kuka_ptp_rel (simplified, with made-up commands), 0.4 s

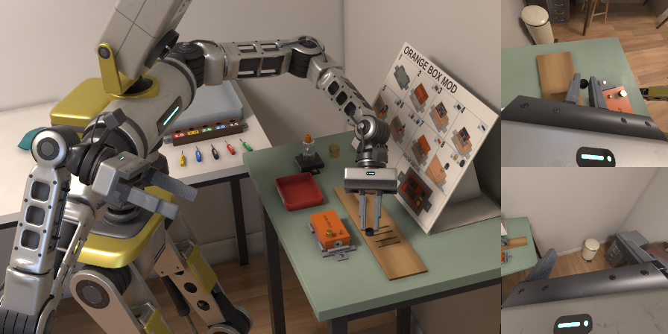R joints 3 67 70 140 -92 99 3, 310 -381 1251, 93 3 -37, 18 -90 39, 110. L joints 79 42 -97 88 -58 40 -57, 505 64 908, 12 -73 -67, -99 -15 -1, 16. Torso joints 417. Base. Camera 772 -1229 1910, -32 78 -54, 94 32 -9

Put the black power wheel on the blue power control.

R: PTP_REL {A1 0.03, A2 0.23, A3 -0.04, A4 -0.19, A5 0.05, A6 -0.05, A7 0.05}
L: PTP_REL {A1 0.82, A2 6.80, A3 -0.14, A4 7.63, A5 3.44, A6 6.16, A7 -7.75}
L: GRIP(0.0)
SET_torso({t1 -1.1})
